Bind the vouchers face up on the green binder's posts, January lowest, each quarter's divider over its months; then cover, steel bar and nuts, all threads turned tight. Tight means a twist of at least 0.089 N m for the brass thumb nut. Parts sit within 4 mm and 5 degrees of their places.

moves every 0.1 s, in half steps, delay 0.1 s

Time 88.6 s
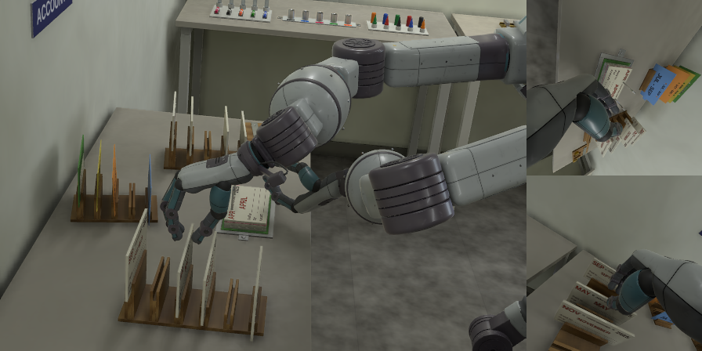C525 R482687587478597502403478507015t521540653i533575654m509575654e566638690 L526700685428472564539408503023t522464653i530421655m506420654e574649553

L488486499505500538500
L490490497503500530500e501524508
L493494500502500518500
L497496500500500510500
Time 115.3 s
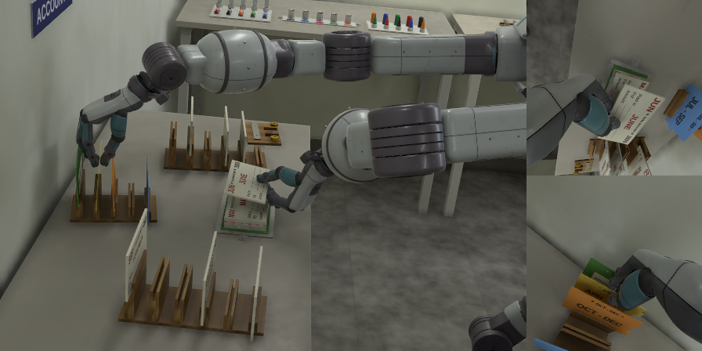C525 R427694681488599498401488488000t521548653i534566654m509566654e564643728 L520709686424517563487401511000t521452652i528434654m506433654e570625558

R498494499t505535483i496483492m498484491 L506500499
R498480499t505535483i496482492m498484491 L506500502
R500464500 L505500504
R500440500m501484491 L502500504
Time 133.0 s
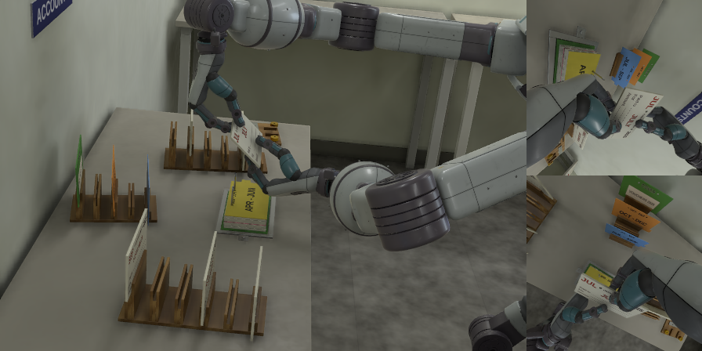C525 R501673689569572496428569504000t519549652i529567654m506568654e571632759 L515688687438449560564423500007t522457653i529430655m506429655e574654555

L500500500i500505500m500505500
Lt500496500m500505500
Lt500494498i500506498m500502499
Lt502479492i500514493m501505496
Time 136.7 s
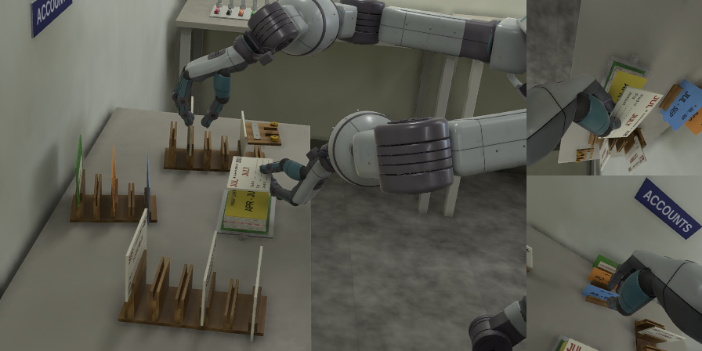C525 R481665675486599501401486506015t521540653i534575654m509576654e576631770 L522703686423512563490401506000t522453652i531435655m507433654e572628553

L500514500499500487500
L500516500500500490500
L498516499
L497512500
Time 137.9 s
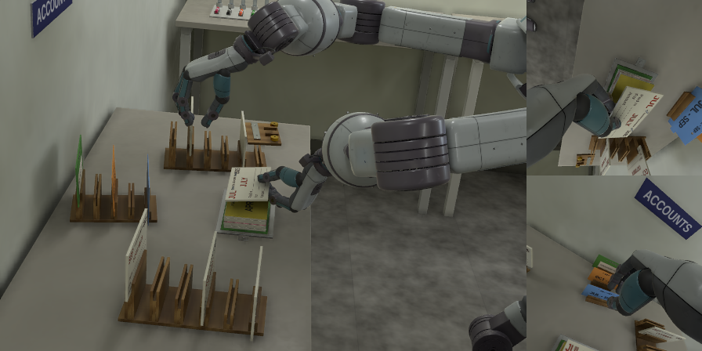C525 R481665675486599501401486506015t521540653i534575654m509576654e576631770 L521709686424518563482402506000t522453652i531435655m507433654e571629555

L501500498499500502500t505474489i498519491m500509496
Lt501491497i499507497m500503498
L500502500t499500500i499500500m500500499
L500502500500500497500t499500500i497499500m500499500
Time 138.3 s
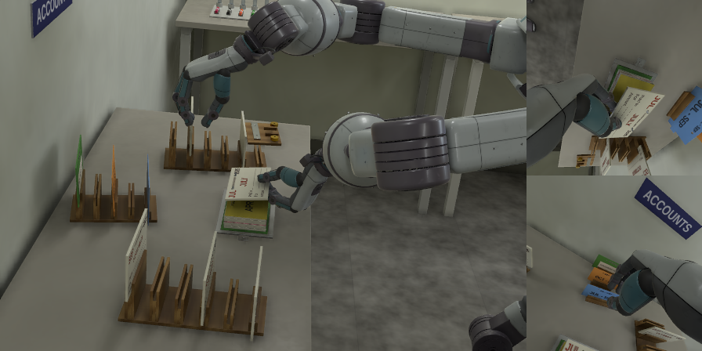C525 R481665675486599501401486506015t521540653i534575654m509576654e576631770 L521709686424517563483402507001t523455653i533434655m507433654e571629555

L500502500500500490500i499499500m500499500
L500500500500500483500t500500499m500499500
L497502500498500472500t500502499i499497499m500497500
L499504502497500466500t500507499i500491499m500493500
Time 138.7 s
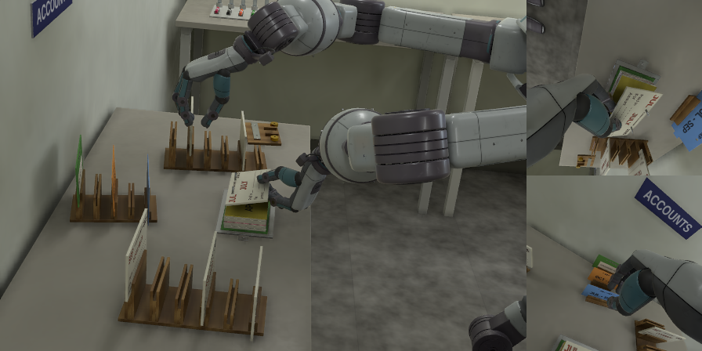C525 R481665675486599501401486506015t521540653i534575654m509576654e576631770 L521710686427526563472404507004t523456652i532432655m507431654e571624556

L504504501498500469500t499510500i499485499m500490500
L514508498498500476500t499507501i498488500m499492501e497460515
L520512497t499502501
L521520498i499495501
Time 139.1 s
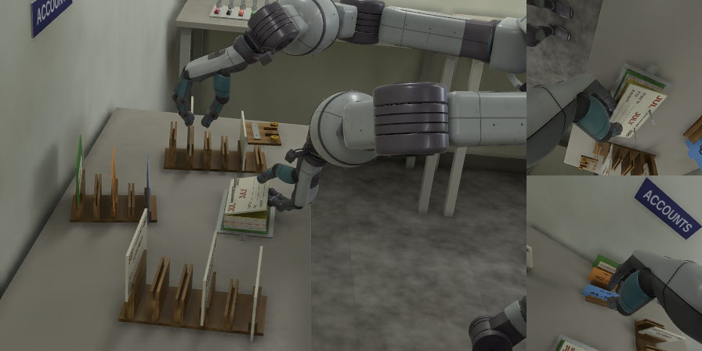C525 R481665675486599501401486506015t521540653i534575654m509576654e576631770 L524711686432538563457410507023t522465653i530421653m506421655e570616559

L521528498
L521532498i500492502
R500502497 L526528499i500487504
R503504490 L526516499i500485504
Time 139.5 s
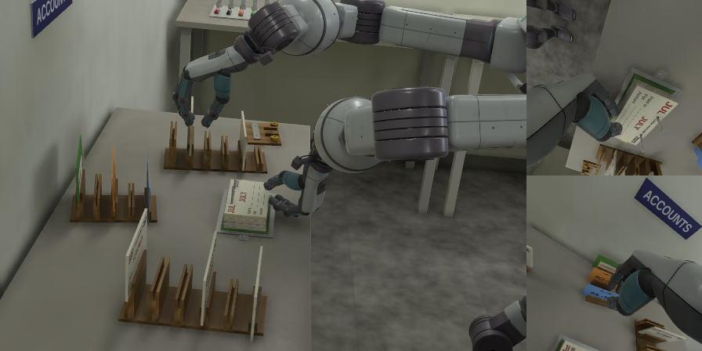C525 R481665675486599501401486506015t521540653i534575654m509576654e576631770 L528717686432538562456410508023t521463653i529419654m506421655e570620558

R513508465e490498480 L528492498i500500501
R526514437500500503500e483500466 L533476495501500506500i500505499
R535520410e476504448 L527472490501500516500
R540524396500502503500e472510436 L520478485502500524500
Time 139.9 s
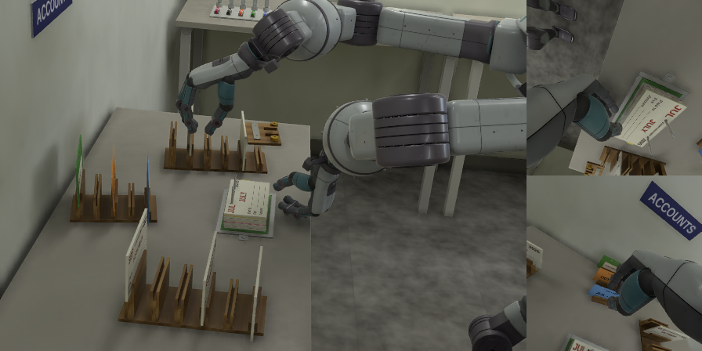C525 R485668664485599501401485506015t521540653i534575654m509576654e573631764 L534713685430535562460408508022t521463653i529420654m506421655e571621555

R542528390500502503500e471512427 L514482483504500532500
R542528390500500503500e473514424 L513480482504500540500
R542528390500500503500e476516421 L514478481502500541500
R542524390500500503500e476510414 L514476481504500542500
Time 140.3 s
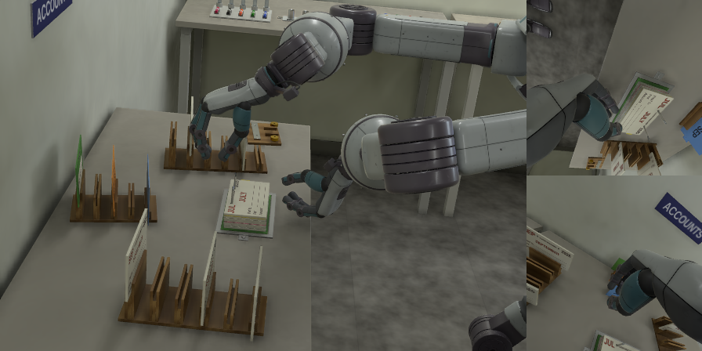C525 R493673642483599501402483506015t521540653i534575654m509576654e568634748 L536709681424517563484402507022t521463653i529421654m506421655e574630549

R542526390500500503500e478510410 L514478481504500542500
R542526390500500503500e482514408 L514480481504500542500
R542528390499500504500e486516406 L511478481504500542500
R542528390e490518404 L511480481504500542500
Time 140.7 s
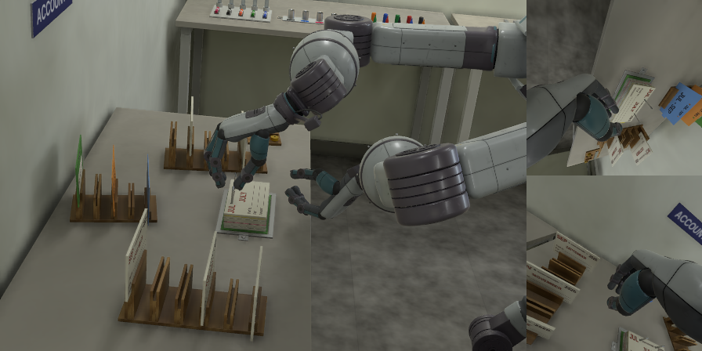C525 R502679620481598501402481506015t521540653i534575654m509576654e564636730 L539703678423494563512401505022t521463653i529421654m506421655e578640544

R544528391500500503500e492514401 L511482481504500542500
R545528389500500503500e496512399 L512482479504500542500
R542530390 L512482479504500542500
R540530396499500504500 L510478480504500542500
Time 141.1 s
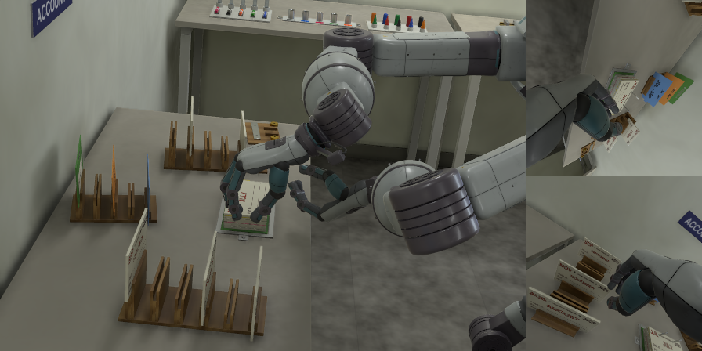C525 R510685598479598501402479506015t521540653i534575654m509576654e564639710 L541698674428471563540408503022t521463653i529421654m506421655e582649541

R535542414 L507482483505500538500e515534493
R526550437 L506486485504500532500e512526497
R513544465 L504492491502500521500e507516500
R505532486 L501498496501500513500
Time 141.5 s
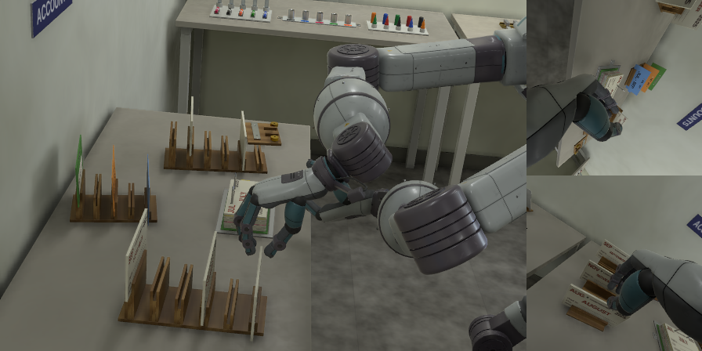C525 R516693585478598502403478506015t521540653i534575654m509576654e566645696 L543694670436455563559419502022t521463653i529421654m506421655e585654539

R501518498
hold
hold
hold
R500504500
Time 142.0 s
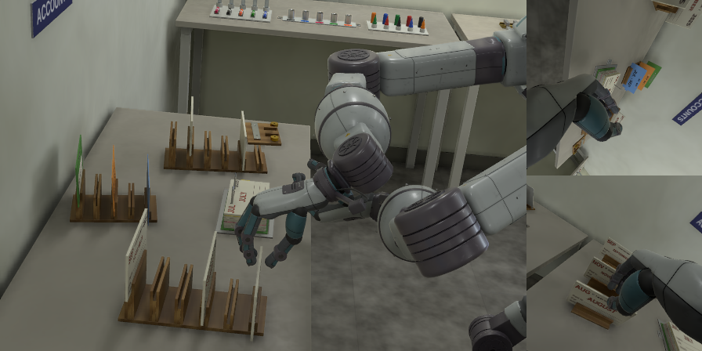C525 R516696584478597501403478506015t521540653i534575654m509576654e566646696 L543694670437453563561421501022t521463653i529421654m506421655e585655539

R500512500
R500522500
R500528500e501508498
R500530500
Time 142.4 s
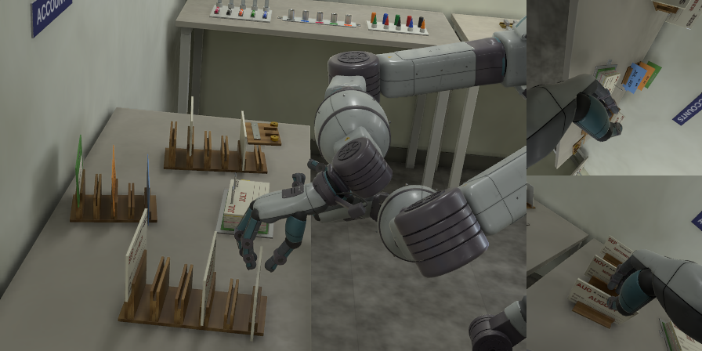C525 R516699584478598501403478506015t521540653i534575654m509576654e566648696 L543694670437453563561421501022t521463653i529421654m506421655e585655539

R500528500
R500522500
R500514500
R500506500
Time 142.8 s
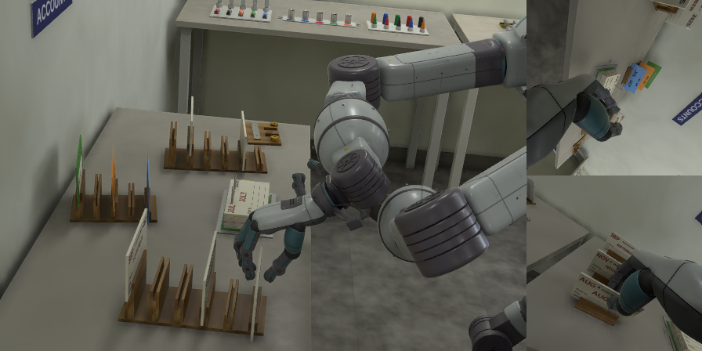C525 R516704584478597501403478506015t521540653i534575654m509576654e567650696 L543694670437453563561421501022t521463653i529421654m506421655e585655539

hold
hold
R497500500500500493500i500499500m500499500
R496500499499500487500t501503500i500496500m500496500
R493500500498500482500
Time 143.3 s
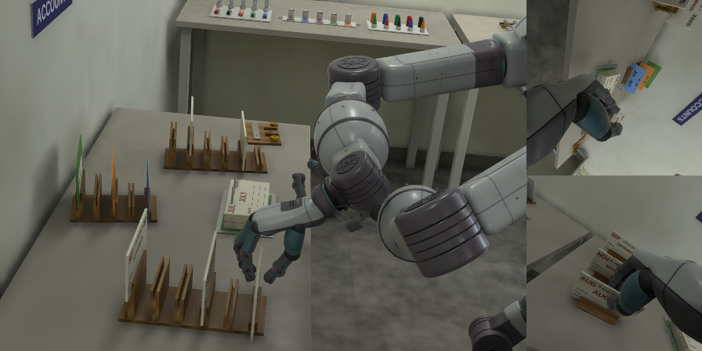C525 R516704584481598501402481506014t521540653i534575654m509575654e567650696 L543694670437453563561421501022t521463653i529421654m506421655e585655539

R496500499499500484500t500503500i500495500m500496500
R497498500498500489500t500503500i500495500m500495500
Ri500495500
Rt500503501i500495500m500495500
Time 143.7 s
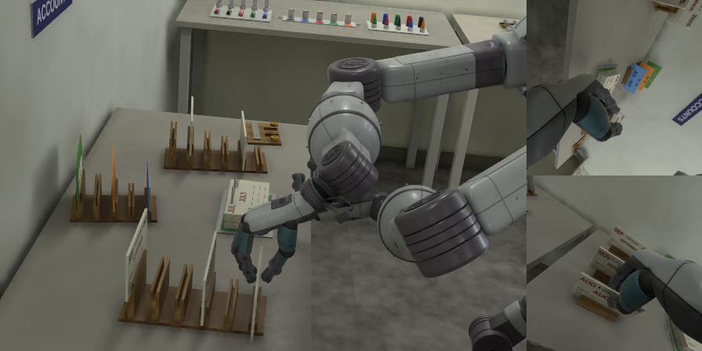C525 R515704584490599500401490507005t521544653i534569655m509569654e567651696 L543694670437453563561421501022t521463653i529421654m506421655e585655539

Rt500501501i500496500m500496500
R500496500t501512496i498494497m499495497
R499490502t503526489i497489495m499490494e497486498
R499470504t505537482i496484492m498485491
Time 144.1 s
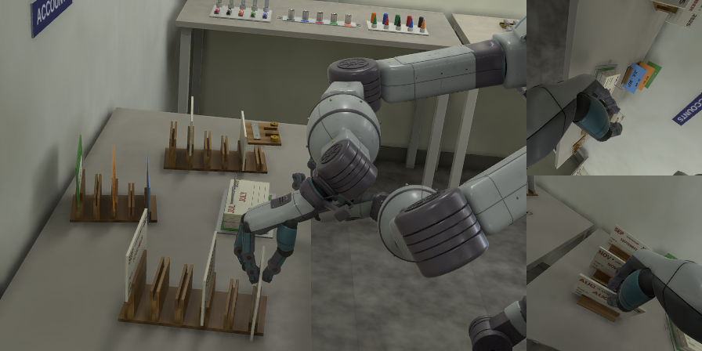C525 R516704584490599500401490507000t521545653i534566654m509566654e567650696 L543694670437453563561421501022t521463653i529421654m506421655e585655539

R499450512502500501500t505534483
R501430526t505534484i496482492m499483491
R501422543e490460542
R500420562500500497500e487450559
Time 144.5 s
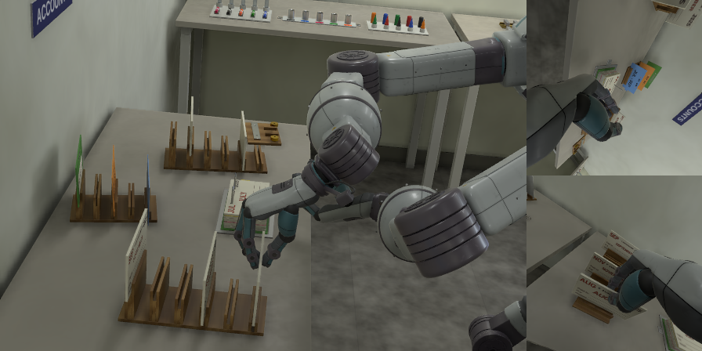C525 R516693588489599501401489507000t521547652i535566654m505566654e565644700 L543694670437453563561421501022t521463653i529421654m506421655e585655539

R498426575500500493500e487428572
R492446590499500484500e491440585 L502500501
R484462602499500477500e497462594
R477484614499500470500e503494598
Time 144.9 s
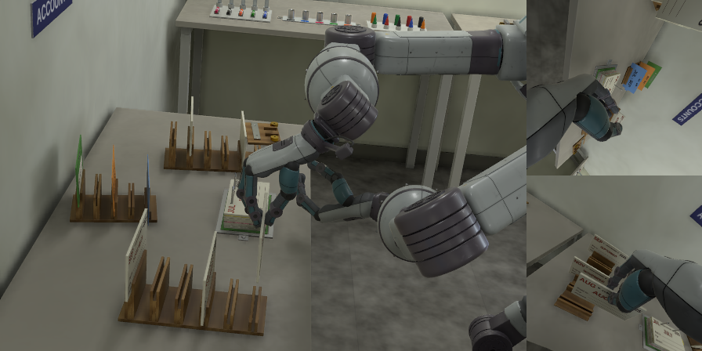C525 R515680603495600500400495507000t522547652i536565654m504566654e563633717 L543694670438453563561421501022t521463653i529421654m506421655e585655539

R474486619499500467500e507502596
R474490622497500466500e511506594
R474492622497500466500e513506585
R474490619497500466500t503535484i493482492e516506580
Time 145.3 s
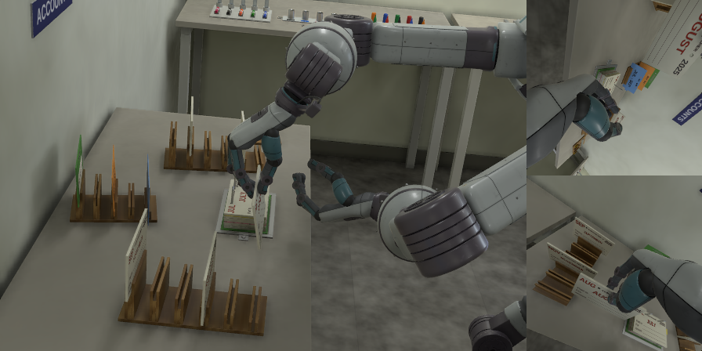C525 R511677626517599499402517506000t522547652i536565654m504566654e565634736 L543694671437454563561420502022t521463653i529421654m506421655e585655539

R475492617499500467500e516504570
R474494619499500467500e516502563
R475492620499498467500t504534484i498479490e515500555
R475492620497498466500e515500550 L495500504
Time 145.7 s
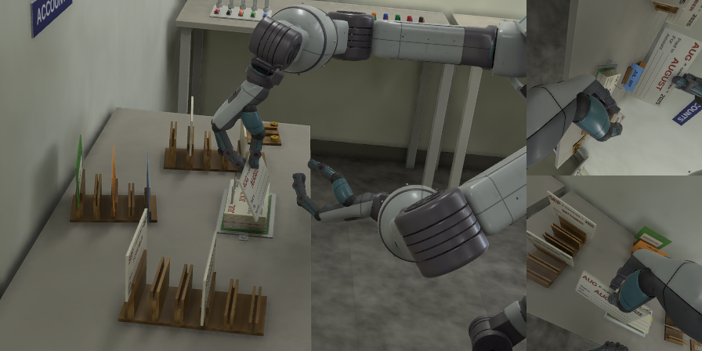C525 R507675650538592498408538506000t521548652i529568655m504565653e568635749 L543694670437453563561420501022t521463653i529421654m506421655e585655539

R476494619497500466500e514500542 L486500509
R475492617499500467500e513496534 L463498528
R476494616501500468500t502533484m503487492e510492527 L440498543
R479494601498498472500 L421498559
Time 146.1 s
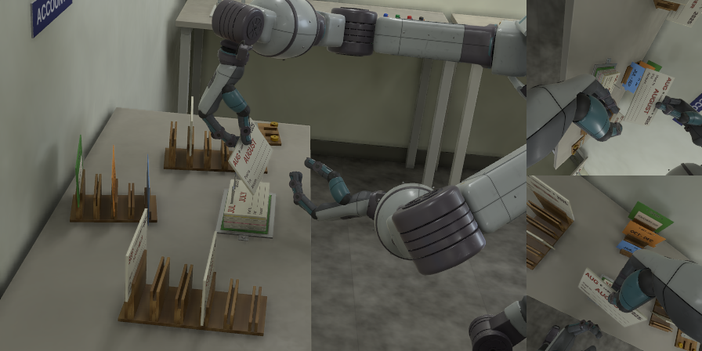C525 R503673673558581496419558505000t521548652i525568654m505563653e570634757 L538693674438453562561421501022t521463653i529421654m506421655e581654544

R484496584499500477500t501533485m501487493e503486512 L415496560
R490496552501500486500t500534484i503481492m497489494e501478506 L422486550
R494498525502500494500e503472507 L437480533
R501500506501498498500m498487493 L452474515
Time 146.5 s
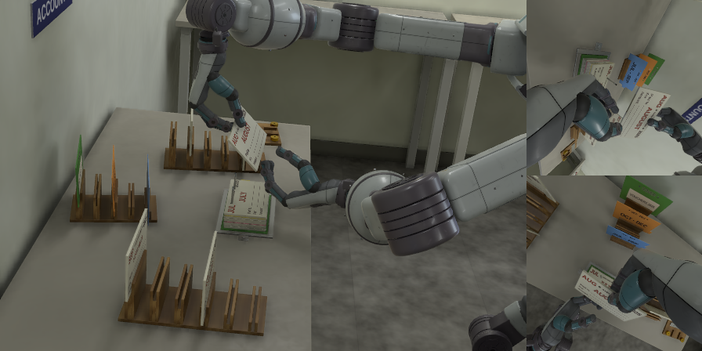C525 R500672688569572495428569504000t521547652i532566654m509565654e571631759 L522692685438453562561421501022t521463653i529421654m506421655e575652553

Ri496484492m499484491 L462472505
Ri494486494 L473478500
L483484503
Ri494486493m501482490 Le496488505
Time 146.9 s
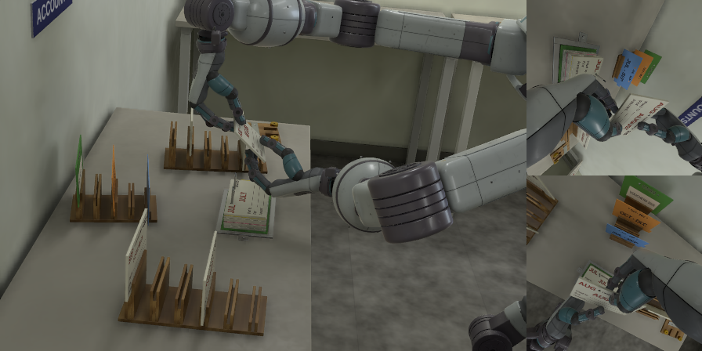C525 R501672689569572496428569504000t518547652i535564654m505567654e571630759 L515687686438453562561421501022t521463653i529421654m506421655e574649553

Ri496483492 L497498500
hold
Rt505534485m495485493
Rt505534484i494487494m495484492 L501500498
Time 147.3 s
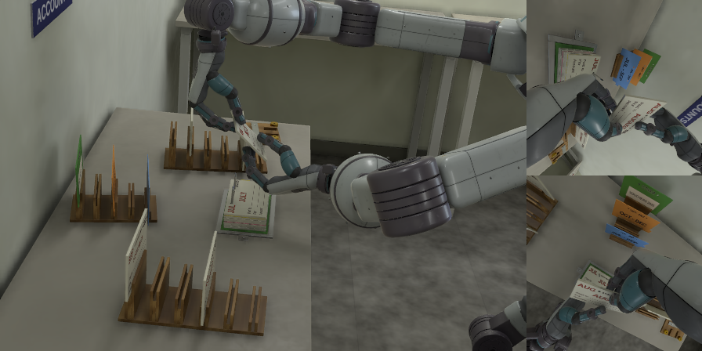C525 R501672689569572496428569504000t518547652i536562653m512567654e571630759 L515686686437453562561420501022t521463653i529421654m506421655e573648554

hold
Rt507534485m498481490
L500500500497496500500
Rt509534484i496486493 L502500501493494503500
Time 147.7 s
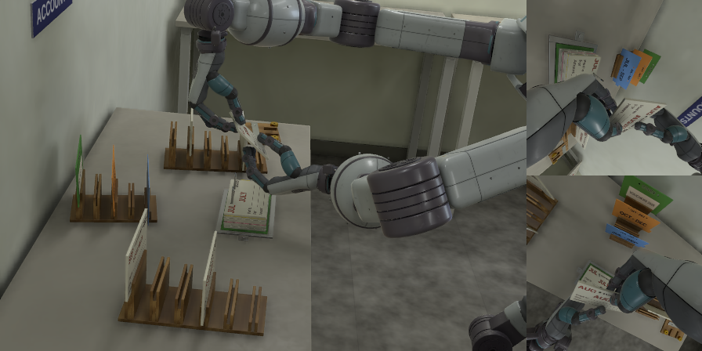C525 R501672689569572496428569504000t516547652i533563654m507568655e571630759 L515686686437453562561420501022t521463653i529421654m506421655e573647554

L503500502488490503500
L505500504483484503500
Ri497483492m503482489 L506498505480482503500
L506498505480482503500
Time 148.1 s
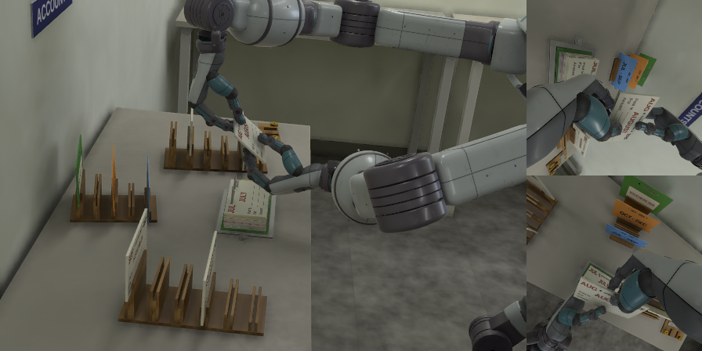C525 R501672689569572496428569504000t516547652i532565654m504566654e571630759 L515687686434457562561422511022t521463653i529421654m506421655e572647557

L502500504485486504500
Rt509534484m499482490 L500502503492490501500
L500502500497494500500
hold
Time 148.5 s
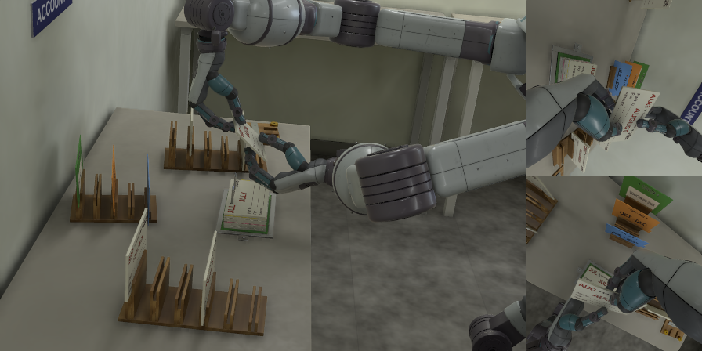C525 R501672689569572496428569504000t517547652i536563654m506567654e571630759 L515687687428463559561425526022t521463653i529421654m506421655e569646563

Rm503481489
hold
hold
Rt508535484i493483492m500482490 L500500500499500502500t500497500i501502500m500504499
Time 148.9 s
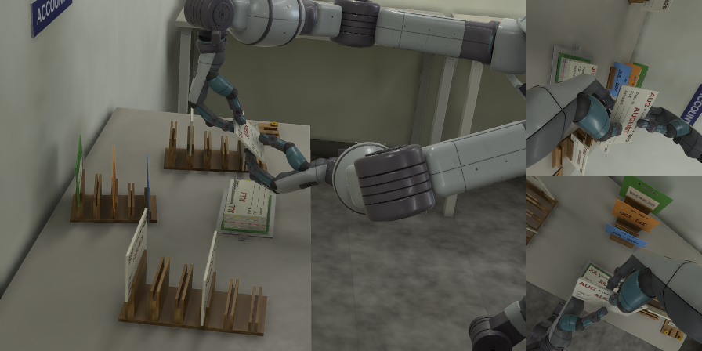C525 R501672689569572496428569504000t519547652i536564654m507567654e571630759 L516687686428463559561425527022t521463653i529421654m506421655e569646563

Lt500496500i501504500m500506499
Lt500496500
Rt508535484m496484491 Lt500496500i500504500m500504500
Lt500496500i500504500m500504500
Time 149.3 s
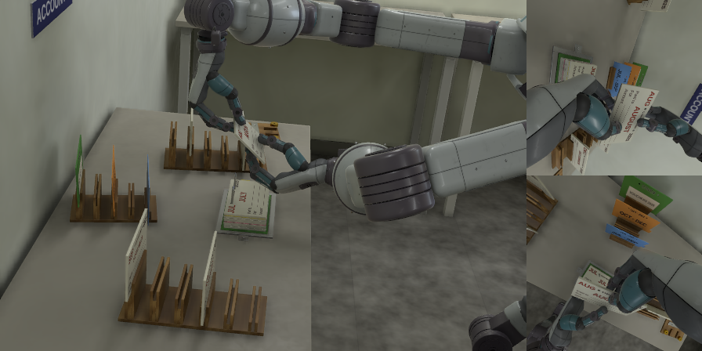C525 R501672689569572496428569504000t520547652i535564654m512566654e571630759 L516687686428462559561426527014t521459653i530424654m506427654e569646563

Lt500496500m500504500
Lt500496500i500504500m500504500
Lt500496500i500504500m500504500
Lt500496500i500504500m500504500
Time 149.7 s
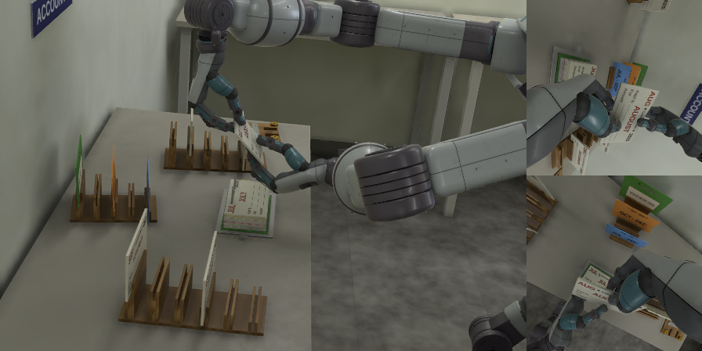C525 R501672689569572496428569504000t520547652i535564654m512566654e571630759 L516687686428462559561426527006t522456653i530428654m506431654e569646563

Lt500501500i500504500m500504500
Rt509535484 Lt500499500i500501500m500501500
Lt501485495i499507497m500503498
Lt503470488i499515493m501507496
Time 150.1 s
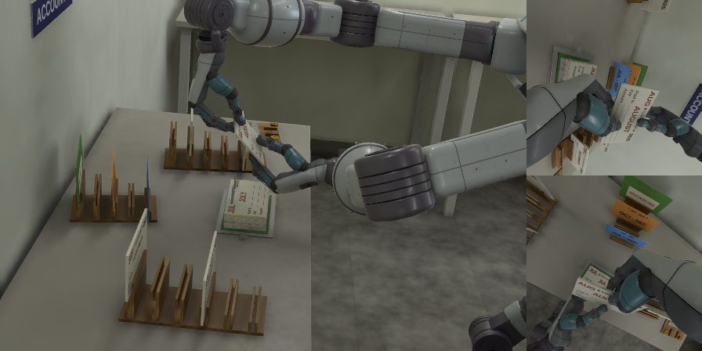C525 R501672689569572496428569504000t521547652i535564654m512566654e571630759 L516687686428462559561426527003t521456654i530432655m506434655e569646563

Rt504519493i497491496m497491495 Lt505461482i499522489m501511494
R500500500501502498500t499500500i500499500m500499500 Lt505464483m501512494
Rt500499500i500501500m500500499 Li500522490
R498498499500500500500m500500499
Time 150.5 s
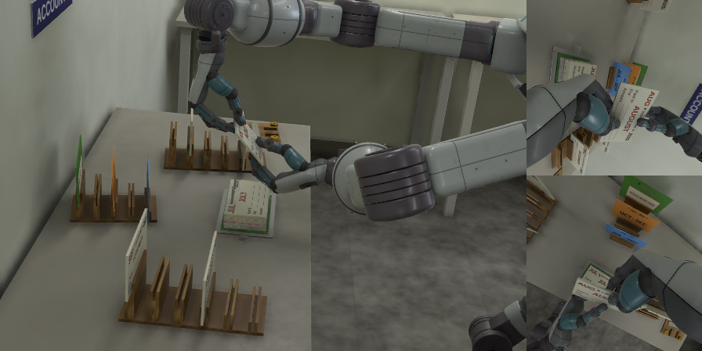C525 R501672689570572496428570505001t520545653i535565654m512568655e571630759 L516687686428462559561426527000t521452653i526432653m506434654e569646563

R496494499t500500499i500501499m500501499 L502502501501500498500i503522490
R490488500i500501500m500501500 L507506500
R483482500499500504500t501496500i500506500m500505500 L513512499502500494500
R476480495500500510500t501493500i500509500m498509500 L514518498502502487500
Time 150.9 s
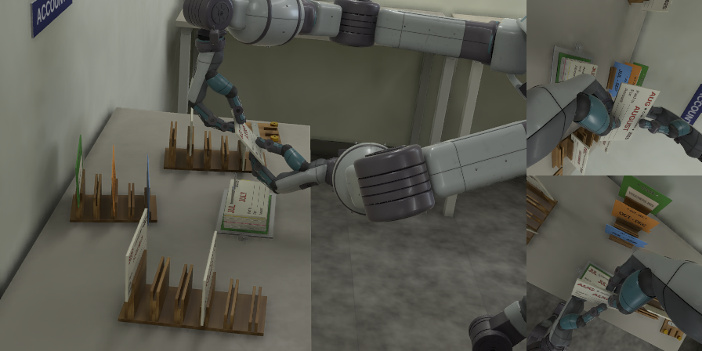C525 R499671689569572496428569504004t520544652i535566654m513570654e570629758 L516688687428463559561425527000t523452653i532433654m506434654e569647563

R474480489500500520500t501494501i499508500m498507500 L513518499506502477500e503492490
R477484484503500530500t501498501m497503501 L510518500508504469500
R481488482503500537500t500502501i499502501 L510518500508504464500
R482492480502500538500m499499500 L508520499507506463500
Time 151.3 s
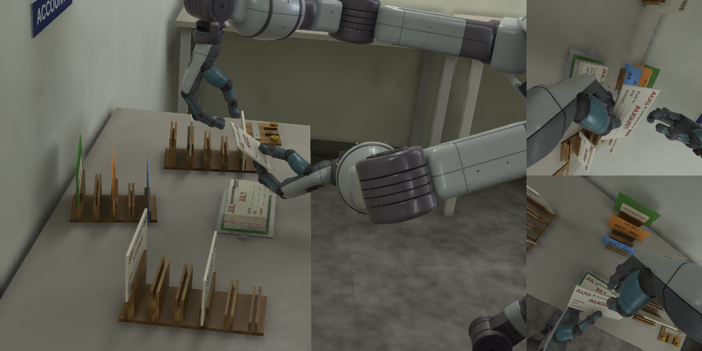C525 R494667686558582497418558505017t521538653i534575654m510577655e571626759 L518692686424472558547415522000t523452653i532433654m506433654e570645560

R481494479501500540500t500502500 L508522499508506461500
R481494479502500541500 L506518499508506461500
R481494479502500541500e513494529 L504518498508504461500
R482494480502500538500 L505520496508504461500
